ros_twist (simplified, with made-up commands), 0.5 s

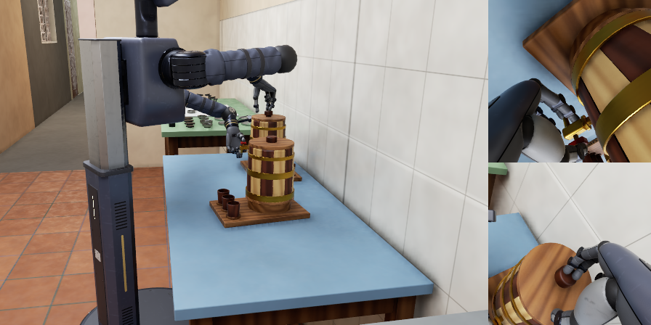R 594 32 278, 3 0 -100, 100 2 3, 50, tips 15 14 125, 24 79 125, 6 78 124, -10 40 66, -22 39 59. L 533 87 107, -39 -92 -4, -2 -3 100, 35, tips 16 -18 124, 21 -59 126, 3 -77 125, -12 -52 120, -28 -62 109. Base. Camera -647 -1336 559, 62 74 -27, 77 -64 2

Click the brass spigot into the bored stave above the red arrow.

right_twist: {linear: {x: 0.000, y: 0.001, z: -0.027}, angular: {x: 0.00, y: 0.00, z: 0.00}}
right_gripper: {position: 0.051}
right_thumb: {thumb_x: 0.000, thumb_y: 0.000, thumb_z: 0.000}
right_index: {index_x: 0.000, index_y: 0.002, index_z: 0.000}
right_middle: {middle_x: 0.002, middle_y: 0.001, middle_z: 0.001}
right_ring: {ring_x: 0.000, ring_y: 0.000, ring_z: 0.000}
right_little: {little_x: 0.000, little_y: 0.000, little_z: 0.000}
left_twist: {linear: {x: 0.009, y: -0.004, z: 0.000}, angular: {x: 0.00, y: 0.00, z: 0.00}}
left_gripper: {position: 0.020}
left_thumb: {thumb_x: 0.000, thumb_y: 0.000, thumb_z: 0.000}
left_index: {index_x: 0.000, index_y: 0.000, index_z: 0.000}
left_middle: {middle_x: 0.000, middle_y: 0.000, middle_z: 0.000}
left_ring: {ring_x: 0.000, ring_y: 0.000, ring_z: 0.000}
left_little: {little_x: 0.000, little_y: 0.000, little_z: 0.000}
cmd_vel: {linear: {x: 0.000, y: 0.000}, angular: {z: 0.000}}
